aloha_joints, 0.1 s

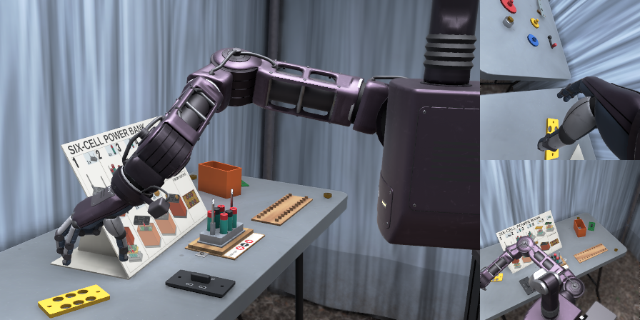R joints 102 9 -113 94 56 -69 76, 551 53 160, 12 -24 -96, 95 30 4, 71, tips 13 -3 105, 20 80 107, 5 82 105, -9 34 55, -18 33 50. Torso joints 635. Base. Camera 246 811 505, 11 -97 -23, -99 -12 3
[1.781, 0.150, -1.966, 1.642, 0.981, -1.210, 1.320, 0.88, 0.013, -0.003, 0.105, 0.020, 0.080, 0.107, 0.005, 0.082, 0.105, -0.009, 0.034, 0.055, -0.018, 0.033, 0.050, 0.635, 0.000, 0.000, 0.000]

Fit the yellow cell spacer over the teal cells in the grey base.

[1.719, 0.170, -1.977, 1.580, 0.942, -1.246, 1.445, 0.87, 0.013, -0.001, 0.105, 0.020, 0.084, 0.105, 0.005, 0.081, 0.105, -0.009, 0.034, 0.055, -0.018, 0.033, 0.050, 0.635, 0.000, 0.000, 0.000]
